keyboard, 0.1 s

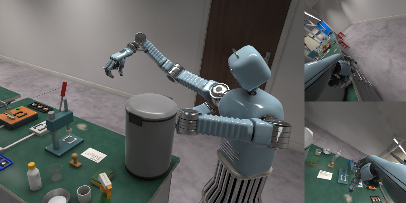R -177 433 1232, 1 100 0, -81 1 -58, 45, tips 16 58 128, 26 119 127, 7 120 127, -9 63 72, -20 61 63. L 223 736 1105, 17 98 -13, 80 -21 -56, 0, tips 34 -119 86, 32 -167 127, 6 -63 69, -9 -58 63, -21 -58 57. Camera 840, 3 43 90, 100 -6 0

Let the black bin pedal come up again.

L> d2 r2 w6 e3
